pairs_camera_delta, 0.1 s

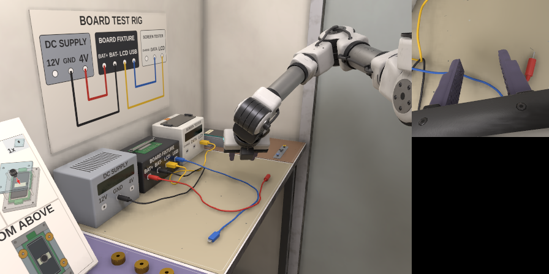R 100 52 969, 0 44 90, 100 -1 1, 46. Base. Camera 430, 0 -95 -32

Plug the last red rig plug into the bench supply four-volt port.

position x=+24 y=+6 z=-5 rotation rx=-0.5 ry=+10.0 rz=+3.4 | base forward=+0 left=+0 turn_left=+0.0
